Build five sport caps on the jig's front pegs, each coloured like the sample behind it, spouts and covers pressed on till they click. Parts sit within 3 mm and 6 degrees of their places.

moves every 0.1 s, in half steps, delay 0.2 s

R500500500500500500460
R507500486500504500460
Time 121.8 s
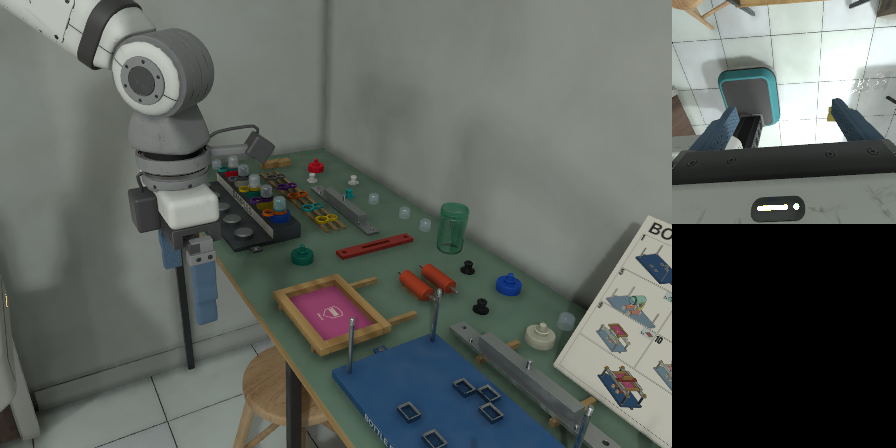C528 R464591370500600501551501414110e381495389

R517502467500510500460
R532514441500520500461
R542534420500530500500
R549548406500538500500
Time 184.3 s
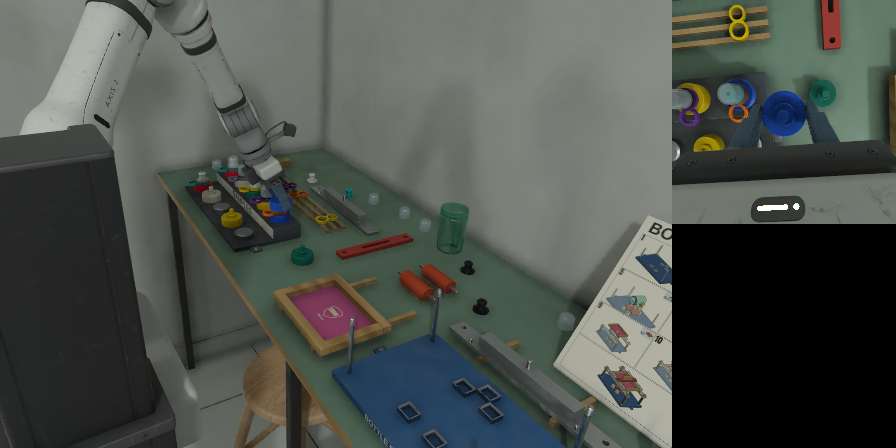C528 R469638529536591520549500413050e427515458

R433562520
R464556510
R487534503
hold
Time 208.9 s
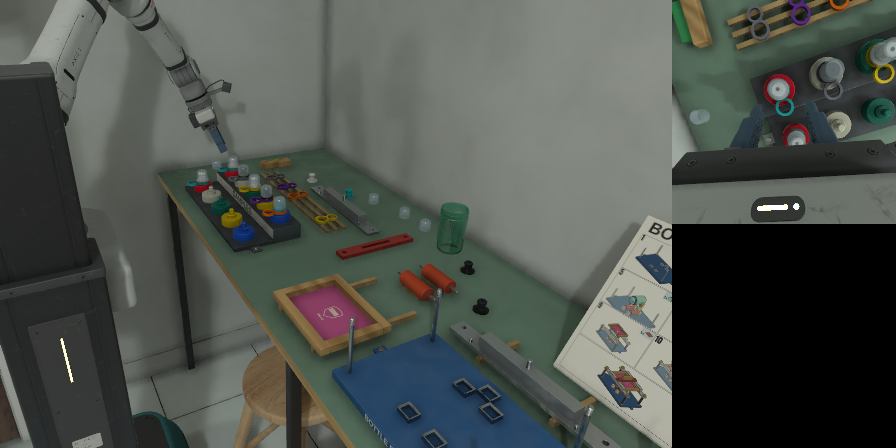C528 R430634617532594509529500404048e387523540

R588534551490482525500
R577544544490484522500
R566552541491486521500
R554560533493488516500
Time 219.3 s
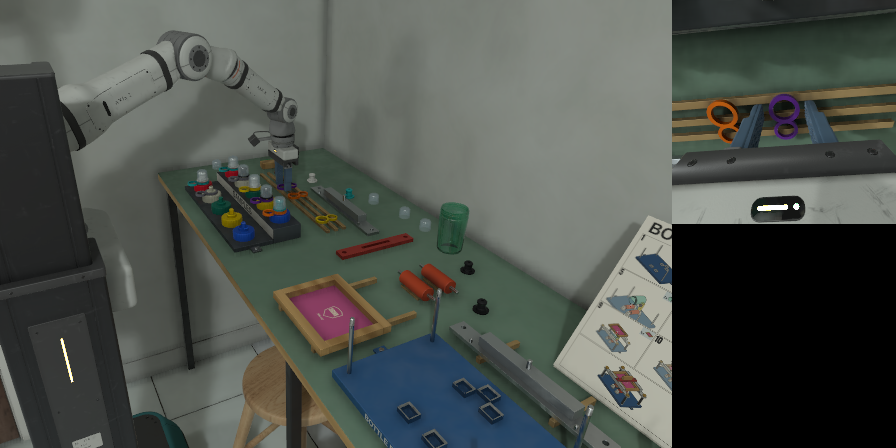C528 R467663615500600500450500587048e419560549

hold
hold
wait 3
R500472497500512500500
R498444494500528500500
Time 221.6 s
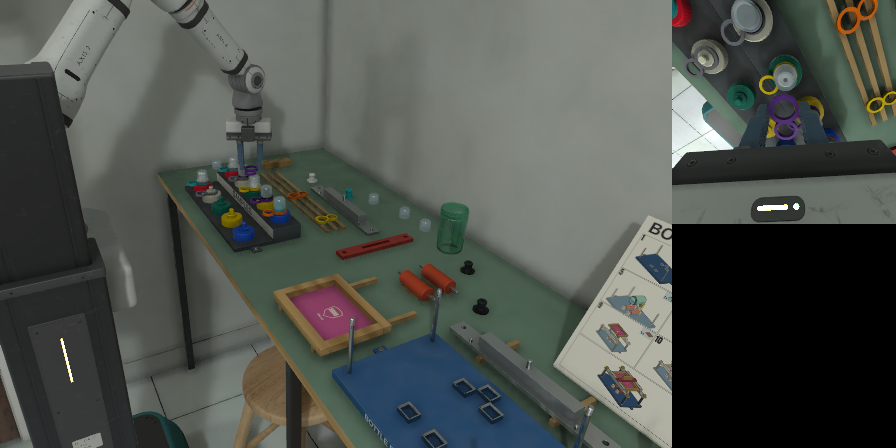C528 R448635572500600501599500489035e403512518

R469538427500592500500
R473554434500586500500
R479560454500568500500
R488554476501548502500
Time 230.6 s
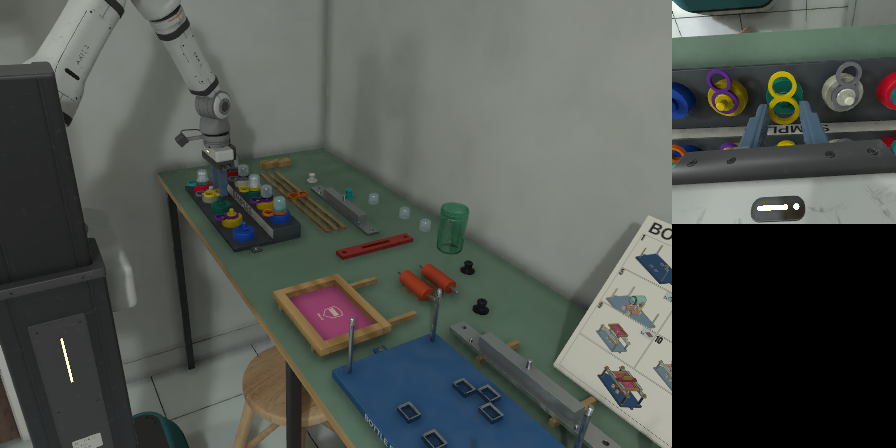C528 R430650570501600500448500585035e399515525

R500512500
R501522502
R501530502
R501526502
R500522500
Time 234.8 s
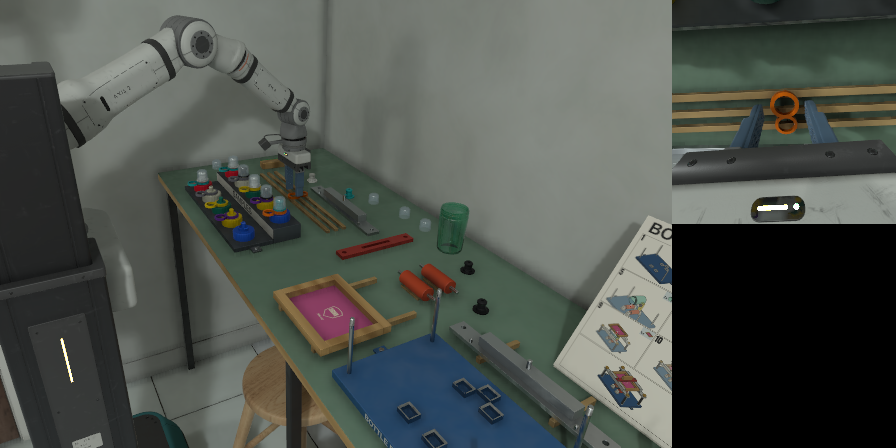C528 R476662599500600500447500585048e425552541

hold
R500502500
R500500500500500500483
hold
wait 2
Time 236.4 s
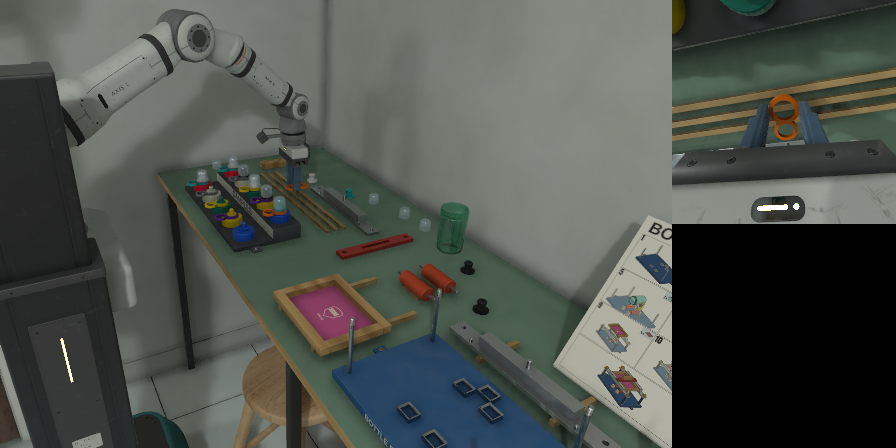C528 R475652596500600500472500596035e422542536

R473454431500592500500
R473464431500594500500
R473470431500594500500
R473474431500594503500
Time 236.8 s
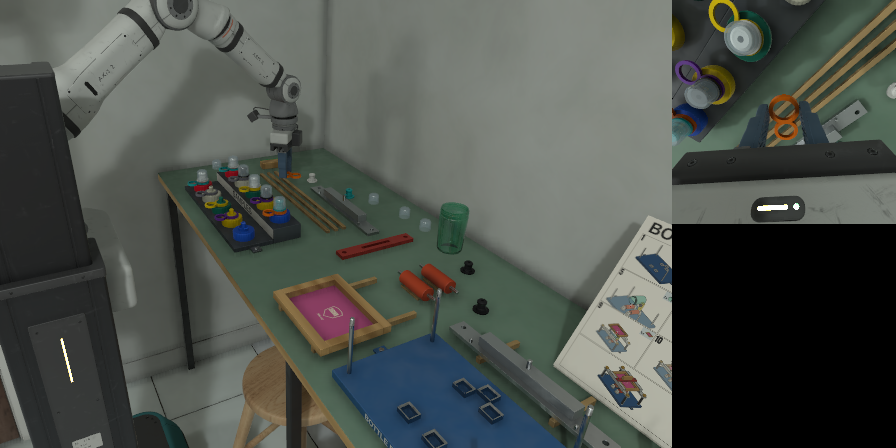C528 R470640583501600500535500594035e416527526

R473480431500592503500
R473484431500592500500
R471490430500594500500
R470492428500594500500
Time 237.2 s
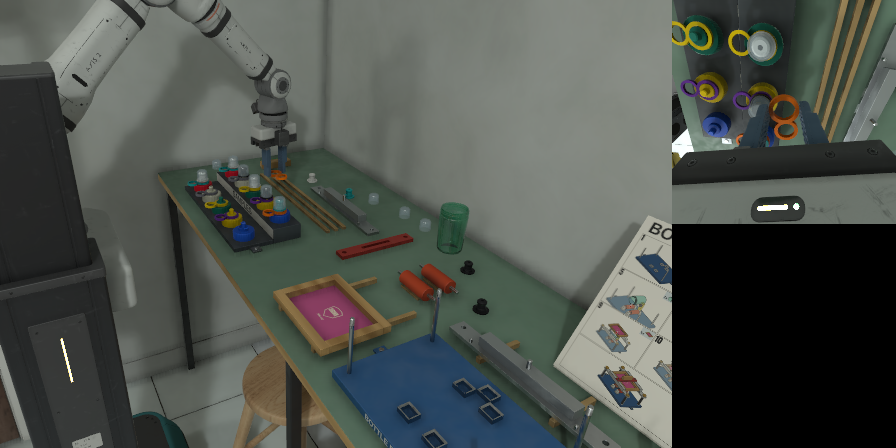C528 R464635569500600500585500552035e412517518

R470498428498594501500
R470502425498592501500
R469512424500592500500
R468522422500592500500
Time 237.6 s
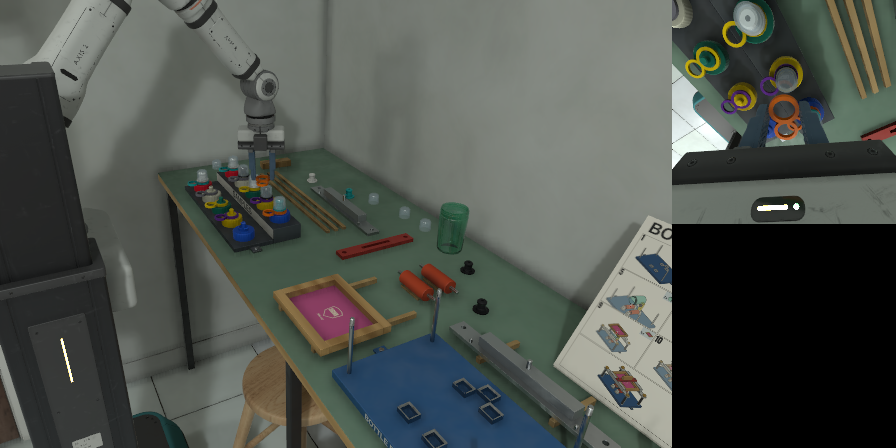C528 R458634555500600500599500489035e408510509

R468538425500592500500
R473554434500586500500
R481560453500570500500
R491554474500550500500
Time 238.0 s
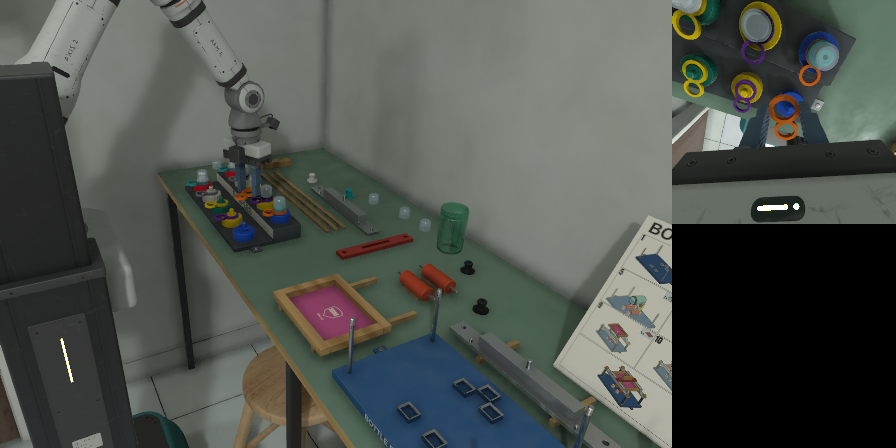C528 R452640540500600500573500432035e407508505

R496534493500526500500
R499512498500510500500
hold
hold
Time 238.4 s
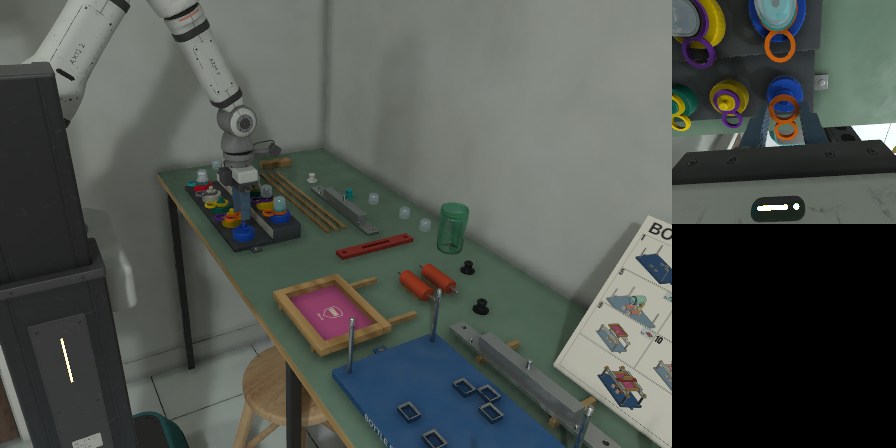C528 R450650535500600500549500413035e411511506

R501512502
R503524500500498500500
R503530500
R502526499
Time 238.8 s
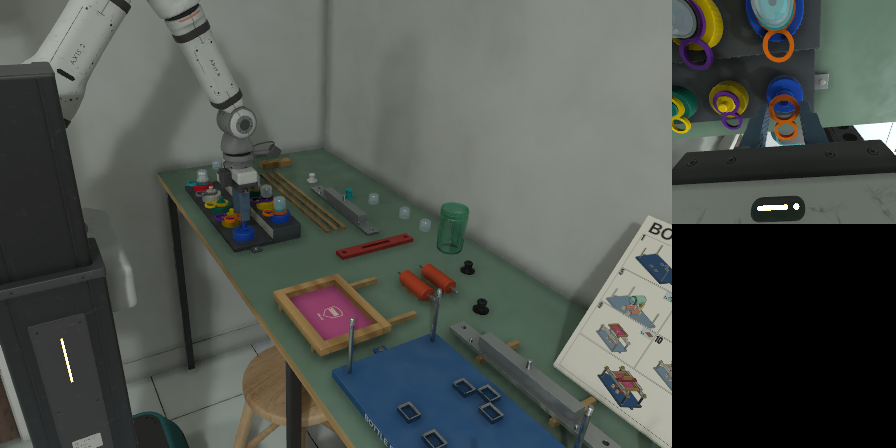C528 R450651535500600500549500413035e413512507

R500522500
R500518500
R500512500
R500506500
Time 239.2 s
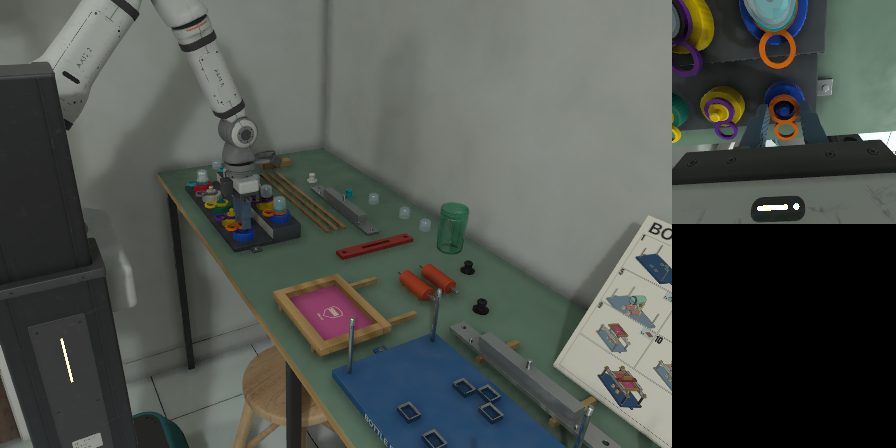C528 R450656535500600500549500413035e416515509

hold
hold
hold
R499500498500500500510
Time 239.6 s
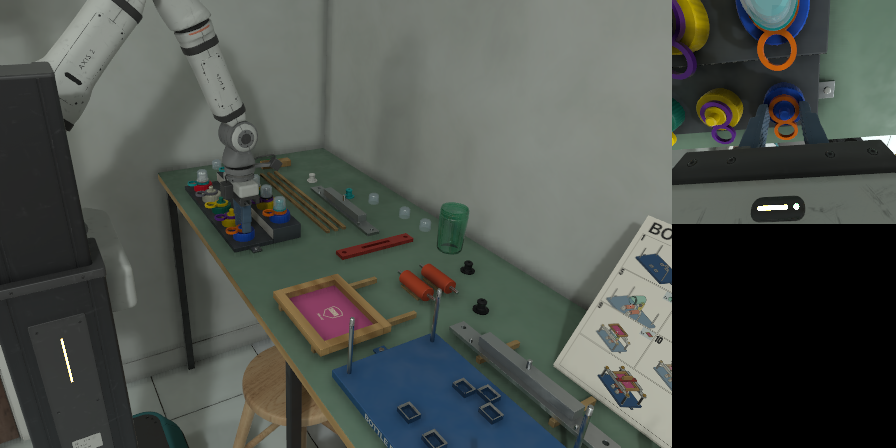C528 R450658535500600500549500413035e416516510

R500500500500500500508
R500500500
hold
R502488499
R509462498502502499500
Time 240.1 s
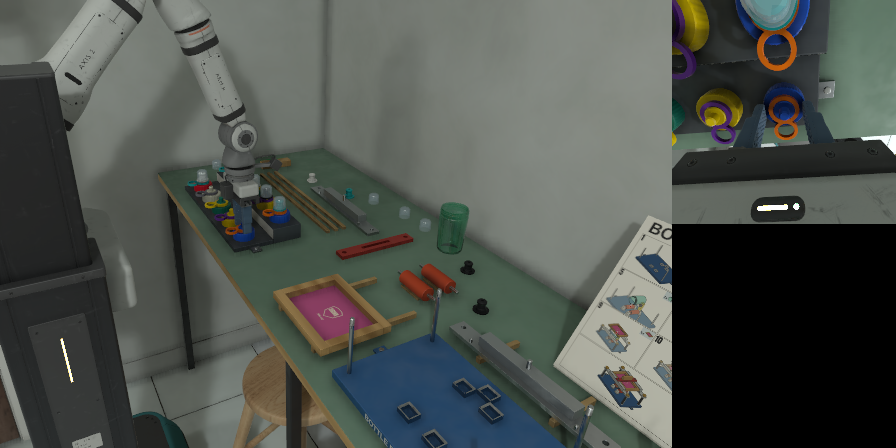C528 R450658535500600500549500413043e416516510

R534446494503502495495
R572444483505504493500
R605454476505506490500
R623464474505510488500
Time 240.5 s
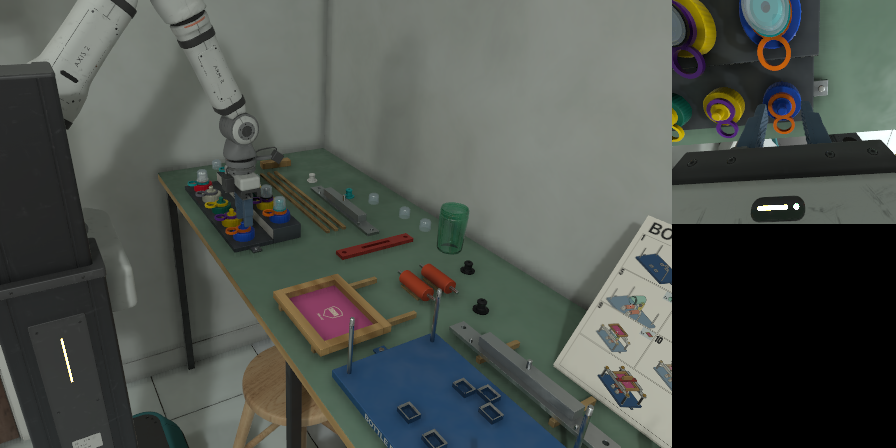C528 R455650534502600501548500413038e414511504

R625472474507510486500
R627478473507510484500
R628482472508510482500
R628484472507510481500
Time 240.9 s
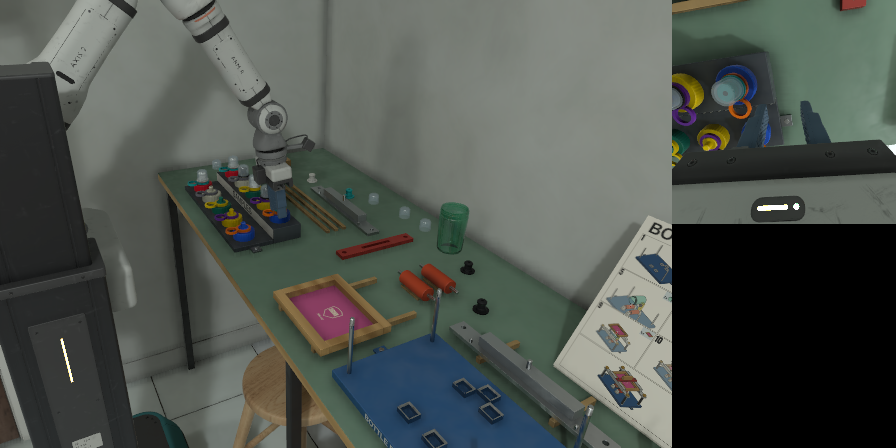C528 R479643528510599506543501410038e420513498

R630488473507510481500
R630492473507512481500
R630494473507512481500
R630498473506512479500
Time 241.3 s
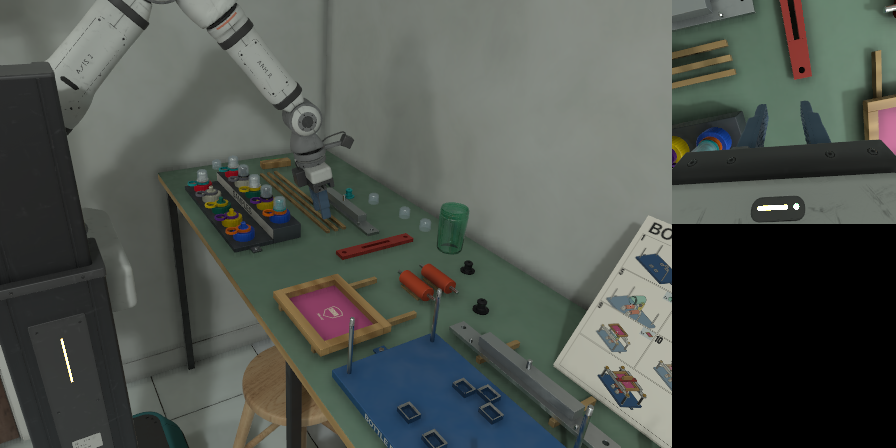C528 R505640522523597509536500407038e429519494

R631500475506510479500
R631504475506510479500
R631508475507512481500
R631514475506512482500
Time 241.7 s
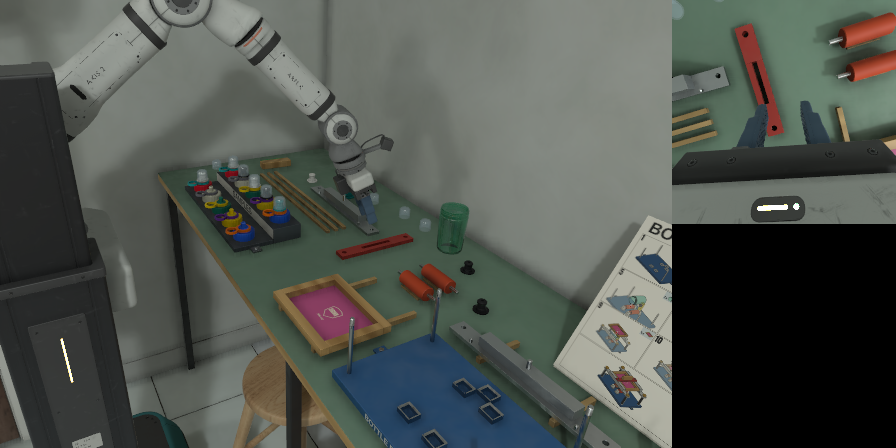C528 R532639516537592511529500404038e440529490

R628520477504510480500
R626526479503508482500
R621536481504508483500
R610548485504508486500
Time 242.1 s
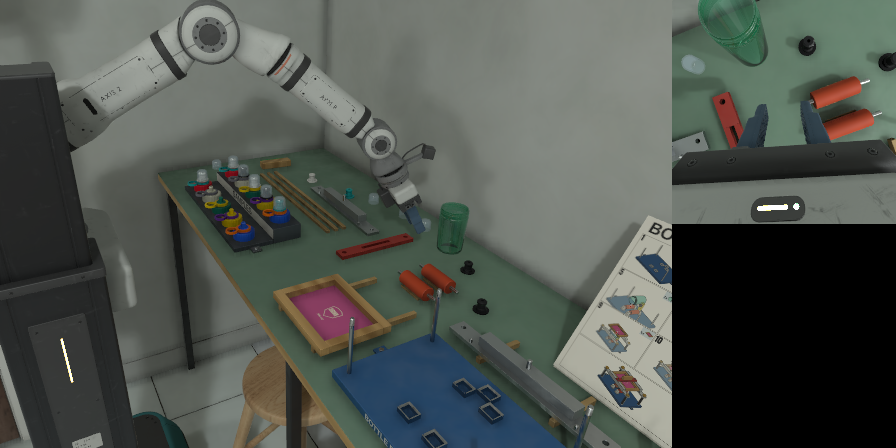C528 R558642510549587511522500402038e452546488

R586556490502506487500
R556554497501504492500
R530540501500504494500
R513520502
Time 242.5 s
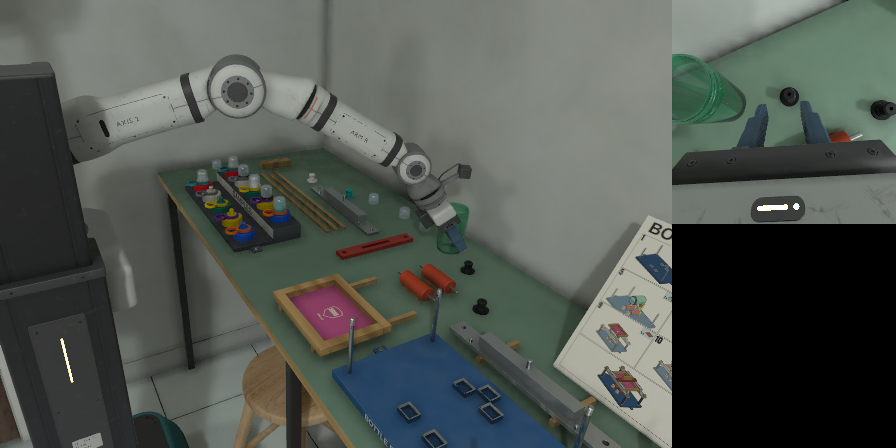C528 R578652506556582510517500401038e460569487

R503504503500500497500
hold
hold
R507512502
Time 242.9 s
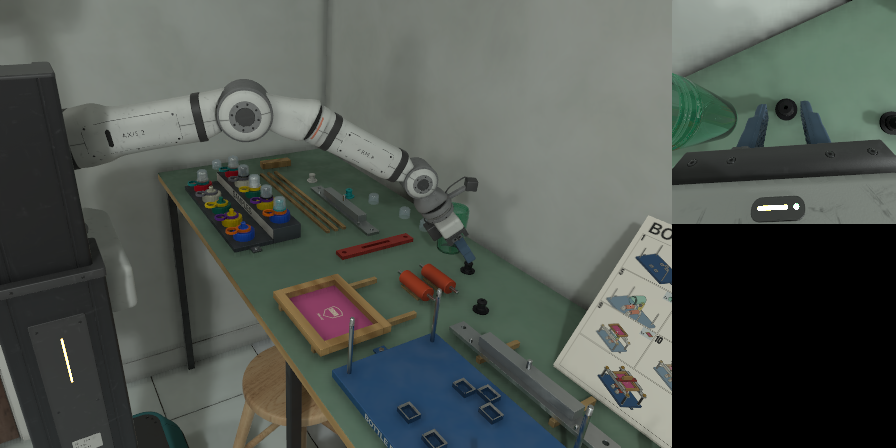C528 R580655506558581510516500401038e461572487

R511524501
R514534501
R511530501500500500471
R507520502
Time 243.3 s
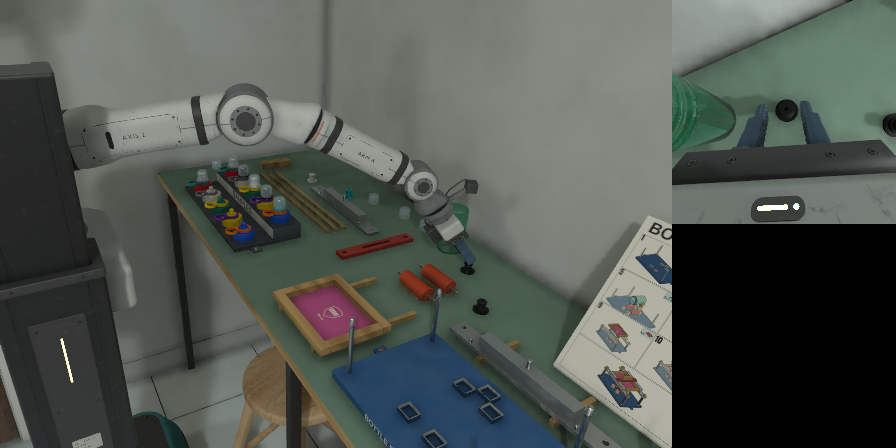C528 R582659507558581510516500401038e462578487

R503510500
hold
R500500500
hold
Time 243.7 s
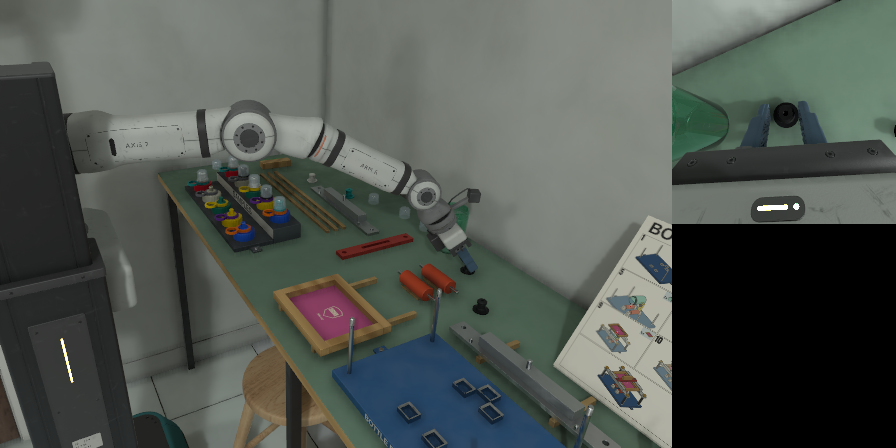C528 R583662507558581510516500401024e463582487

hold
hold
hold
R489472499
R477442498
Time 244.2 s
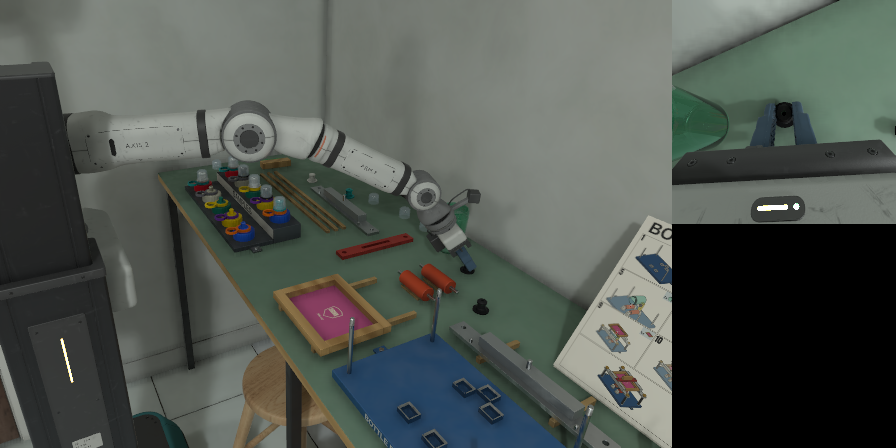C528 R583662507558581510516500401019e463582487

R456410504
R437404512
R417402523
R402412533
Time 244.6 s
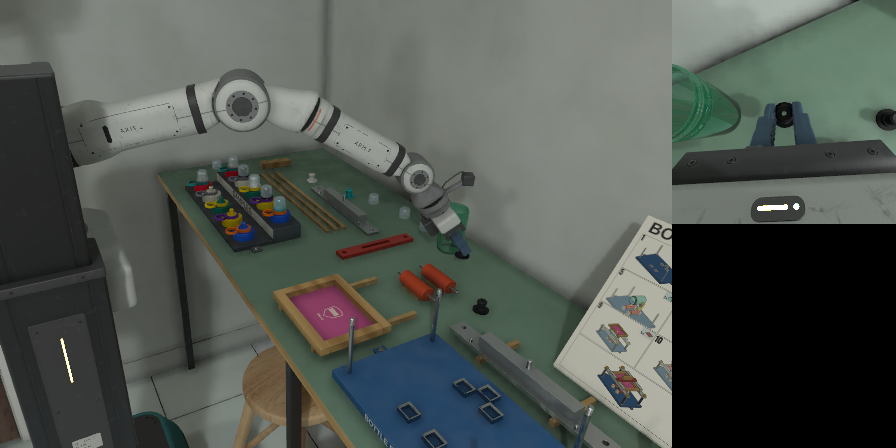C528 R575648508558581510516500401019e458560488

R393426541
R387440546
R384452552501498502500
R379460556
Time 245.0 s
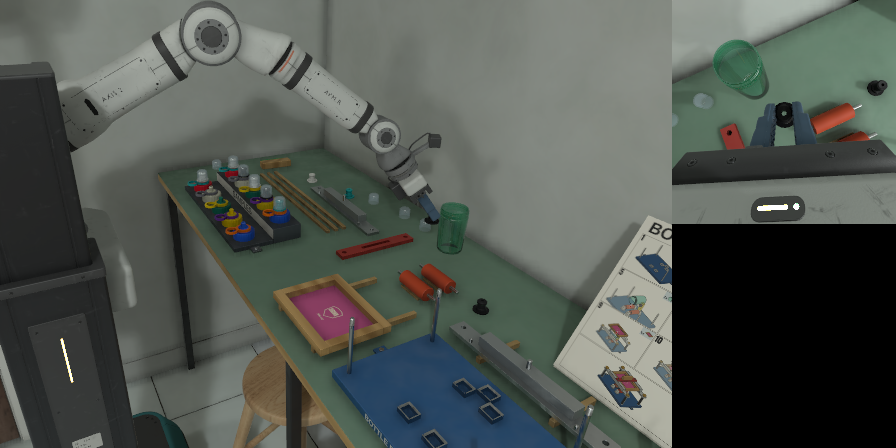C528 R555632515558581509516500401019e444535491

R379470559
R378476560
R377484563500500503500
R377488563
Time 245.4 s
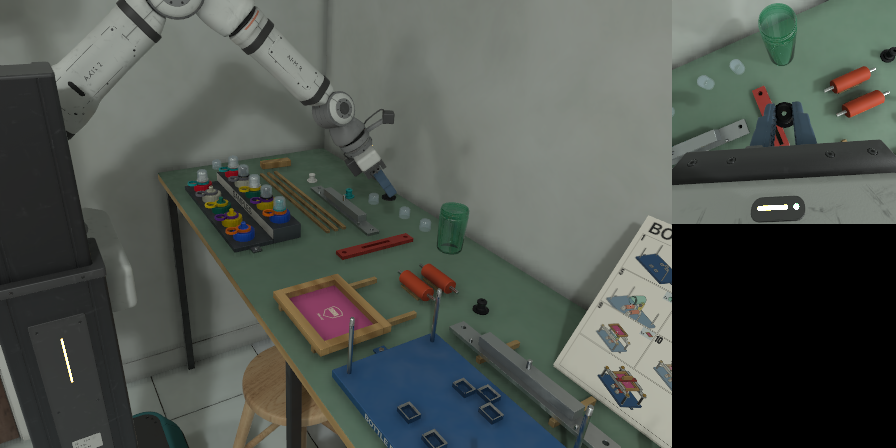C528 R531625526558581510516500401019e428519495

R377494563
R377496563501498502500
R377500563
R379504561500500503500
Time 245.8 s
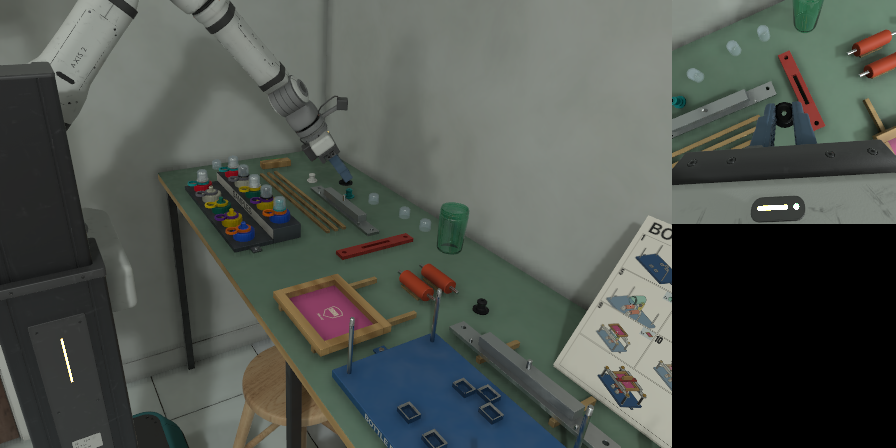C528 R507622539558581510516500401019e414510500

R380508563
R382510562
R382512562
R383516560
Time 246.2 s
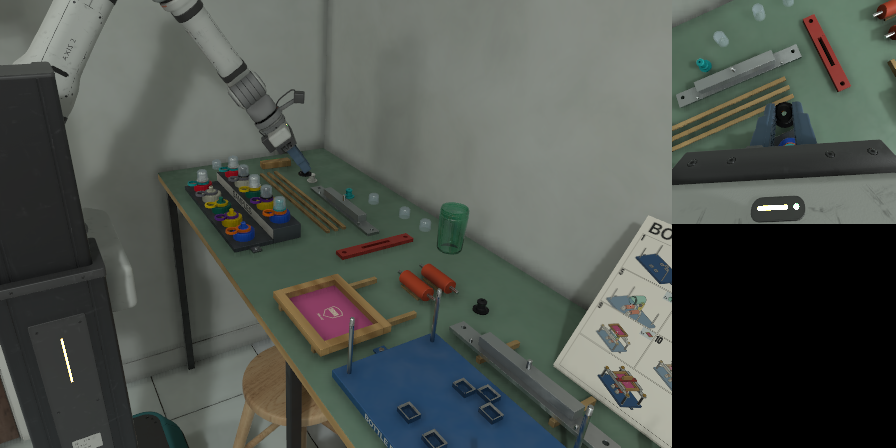C528 R483623553558581510516500401019e402506506

R385518562
R386522563
R386526563
R387530562
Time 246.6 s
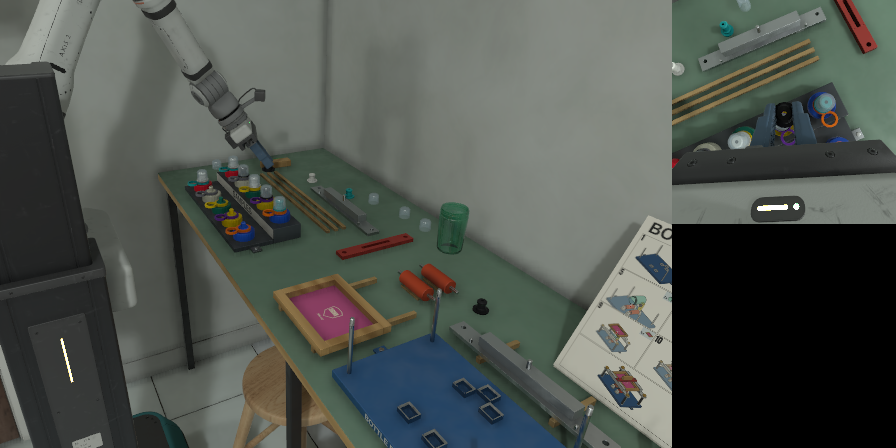C528 R459627566558581510516501401019e393505513

R389534561498498501500
R392540561
R396548560
R406556554500500500500
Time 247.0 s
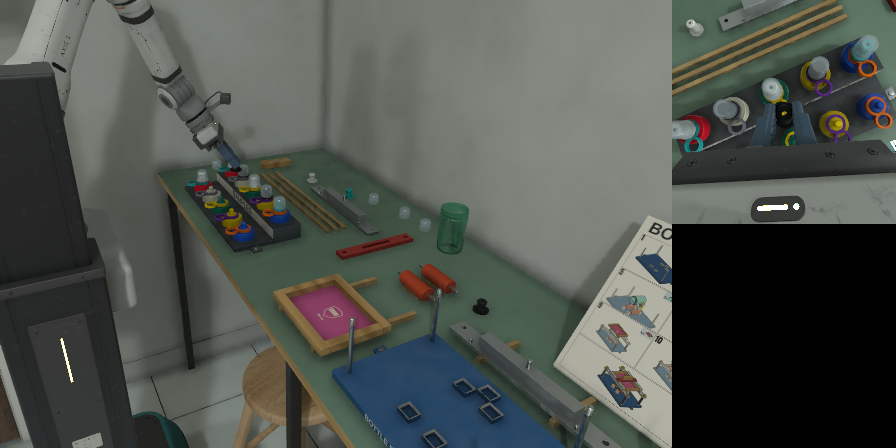C528 R436634579558581510517500401019e384509524

R432556537
R460550524
R484530509
R494512502
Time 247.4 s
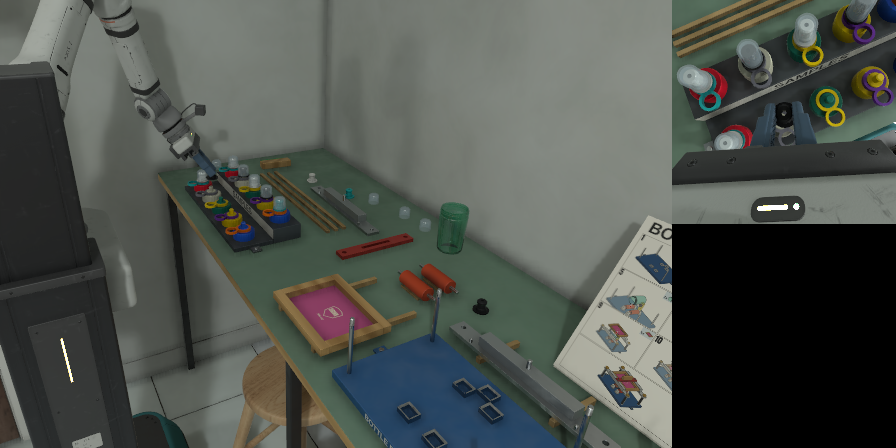C528 R422645588558581510517500401019e378516536

R500500500
hold
hold
hold
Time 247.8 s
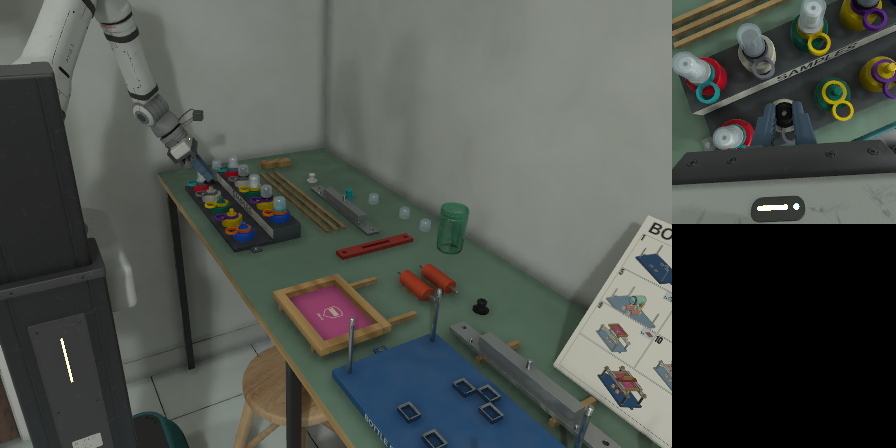C528 R421646588558581510517500401019e377517537

R503508503
R506518508
R505524506
R503522503
R500518500
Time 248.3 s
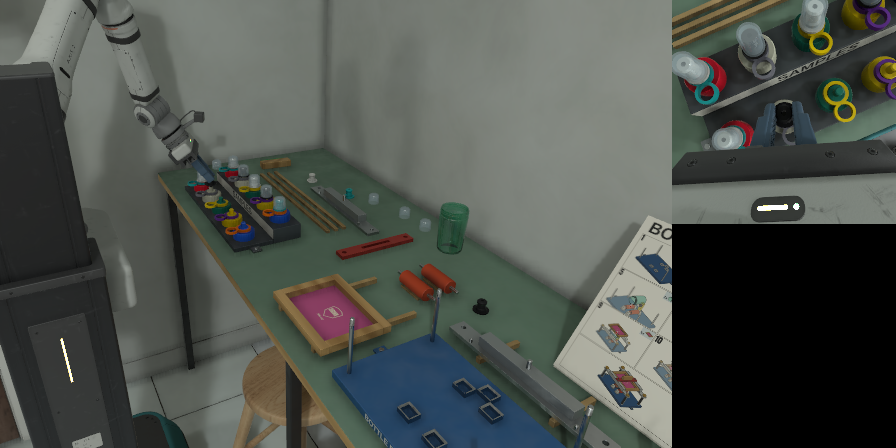C528 R422649589558581510517500401019e378520539

R499526498
R499536498
R497538497
R499524498
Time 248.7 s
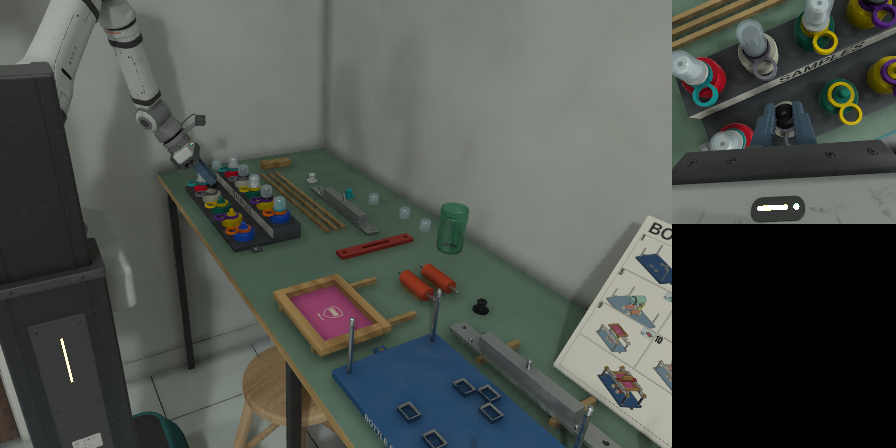C528 R422652589558581510517500401019e379522541

hold
hold
R501512502
R501504502498500504513
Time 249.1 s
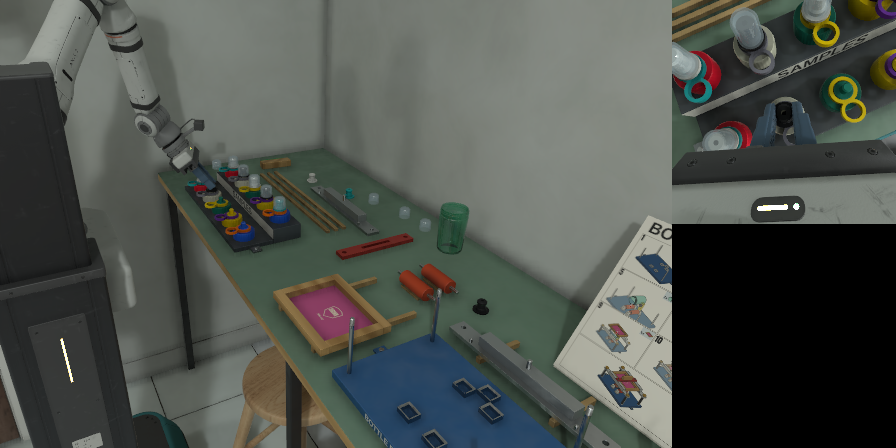C528 R422652589559580511517501401018e378522542

R501502502
hold
R502500499
R502494499498498501500
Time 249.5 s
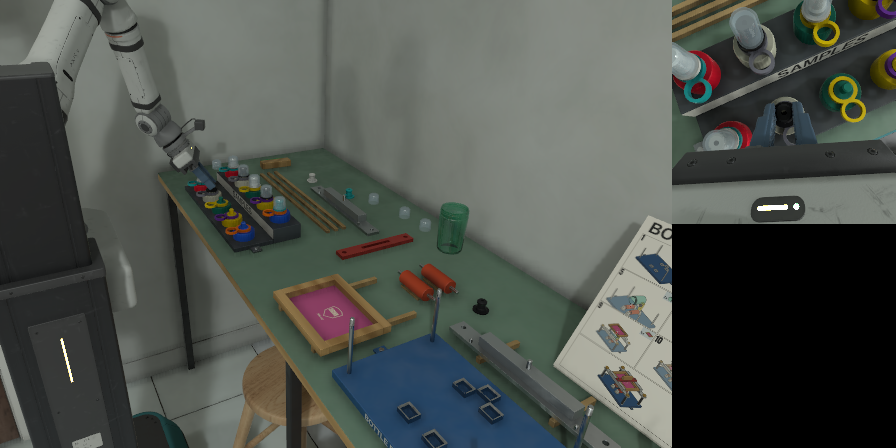C528 R422653589558580510517501401028e379522542

R500472503498494501500
R499448511500484503513
R494426542500464506500
R489422573498446510500
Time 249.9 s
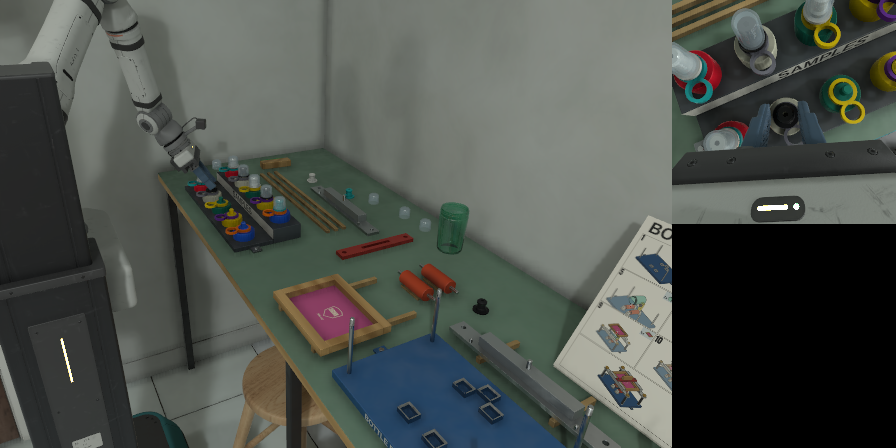C528 R422649590557581511519500402036e378519538

R487436593498436510500
R486454591497436508500
R488470581495444507500
R489480570495452504500
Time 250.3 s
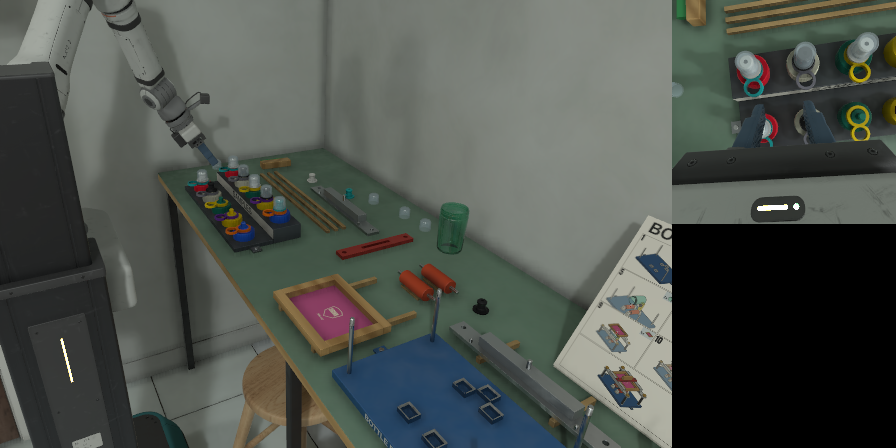C528 R420636604545585529554500416044e379513531

R493488559495458504500
R493492553495460504500
R495494549494464502500
R493498548496464501500
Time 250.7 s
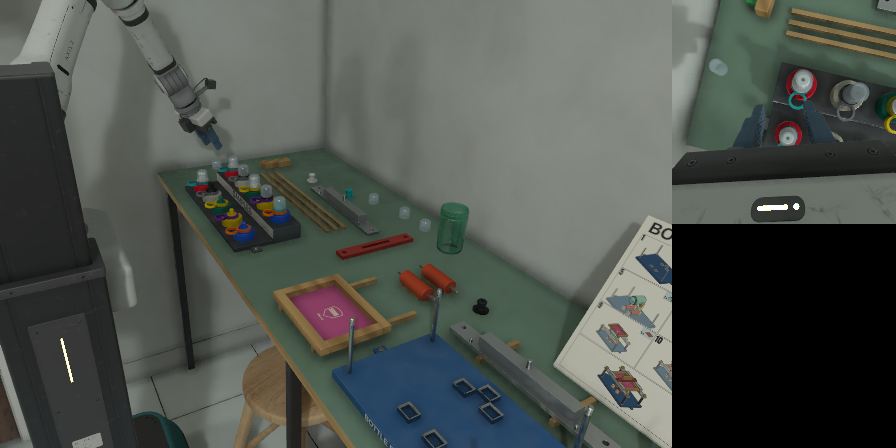C528 R418632618530588538578500437044e382515532

R492500552496460501500
R493504556494456502500
R489510567491450502500
R487520577490442501500
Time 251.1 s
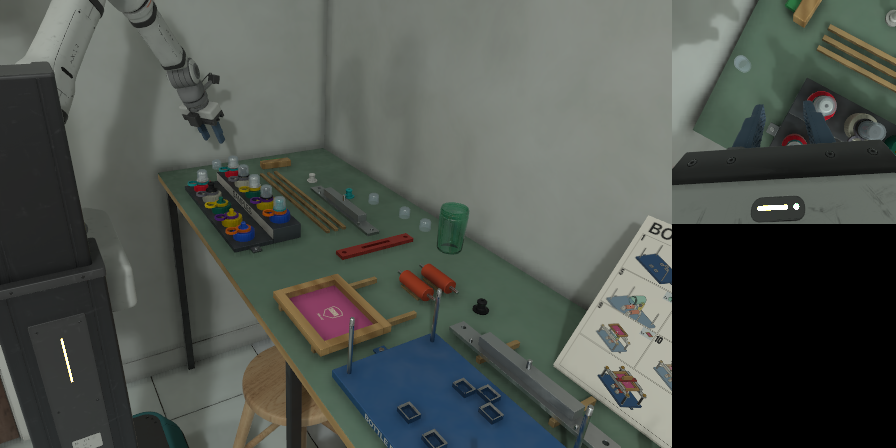C528 R416632628518590541592500461044e385519537

R485536587487434500500
R483552588487430500500
R482572581489430499500
R484584564490436498500
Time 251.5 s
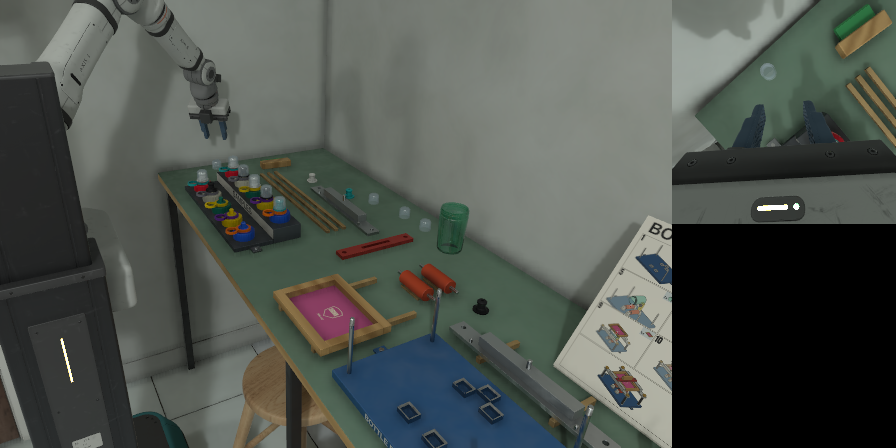C528 R413637644500593537600500501044e389535549

R488580542493452498500
R494562524496468498500
R498532507
R500510500
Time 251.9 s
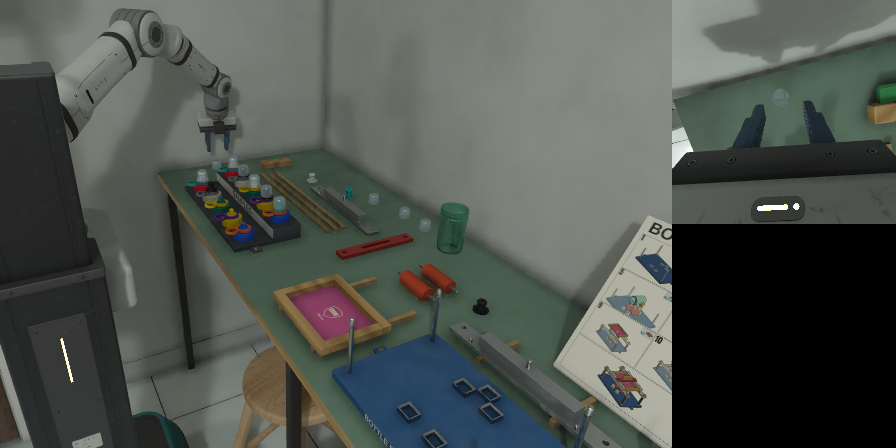C528 R410652655487595528592501540044e392556560

R500500500502500499500
hold
R500502500
R494512502
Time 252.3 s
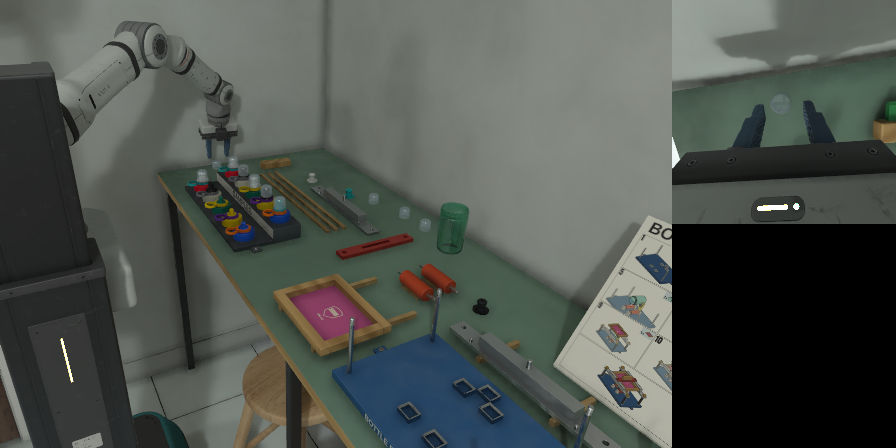C528 R410655656487595528590500544044e392557561

R488526505
R488536505
R494534505500500500476
R497522503
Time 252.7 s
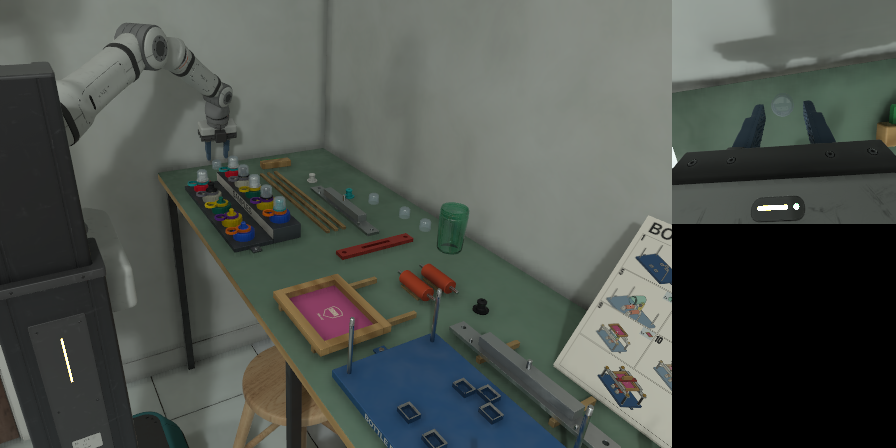C528 R409659657487595527590500544044e392560562

R498510501
R500502500
hold
hold
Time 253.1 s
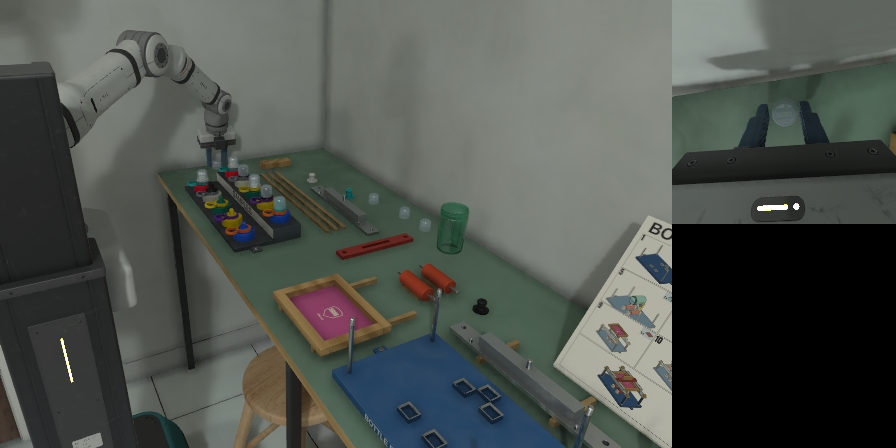C528 R408663657487595527590500544029e392562563

hold
hold
R500502500500500500494
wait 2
R502474493500508500500
R504448480500518500500
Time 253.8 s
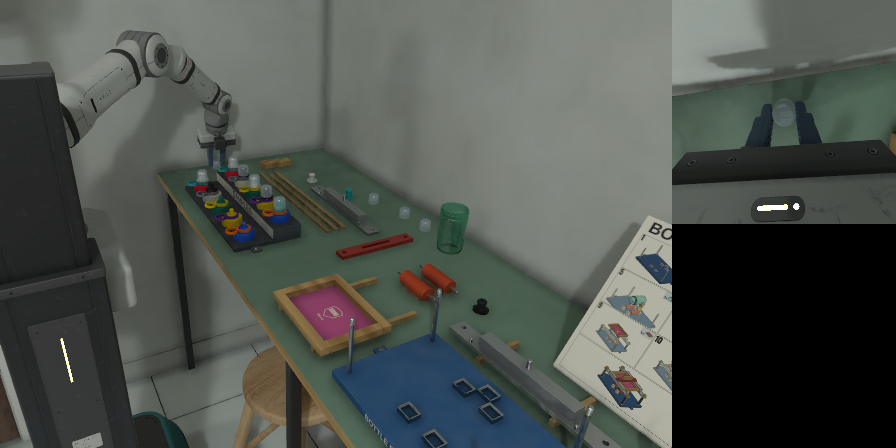C528 R408663657486595527590500544025e392562563

R511428454502534499500
R516434426500552500500
R519442405500568500500
R518454392500576500500
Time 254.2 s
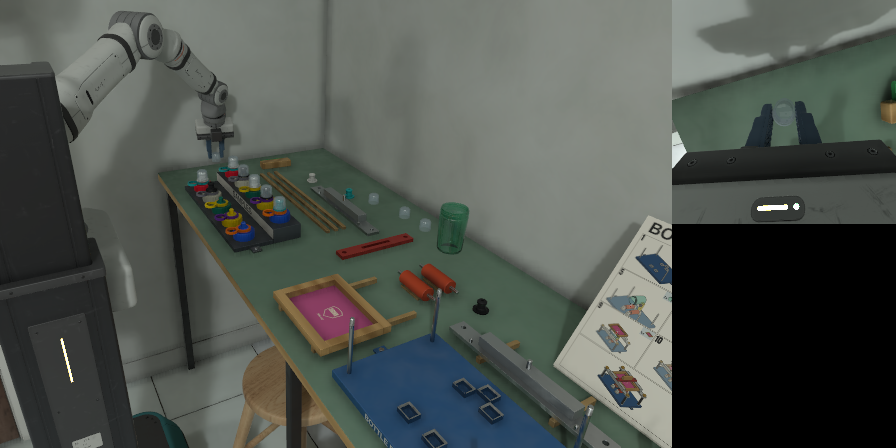C528 R410651649493595530597500522025e390545556

R517464394500576500500
R516472399501576502500
R516480405500572503500
R516484408498570501500
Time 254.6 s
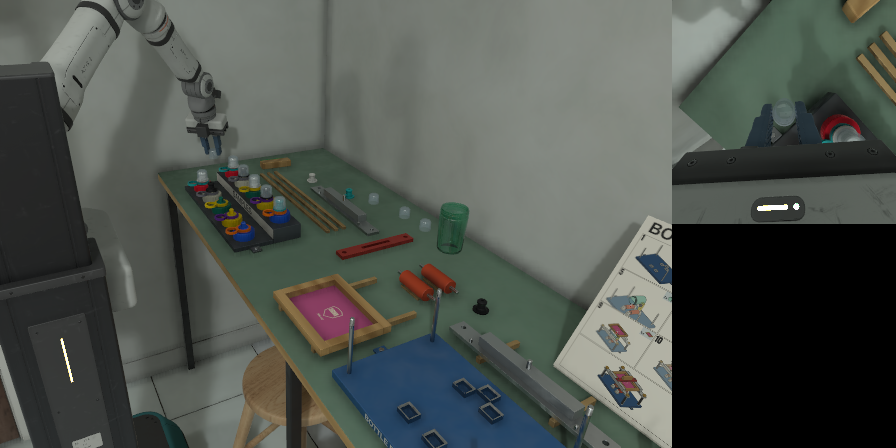C528 R414643628509595530595500470025e387526543

R516488405498570501500
R516490399498572501500
R517496388498574501500
R519502387498570501500
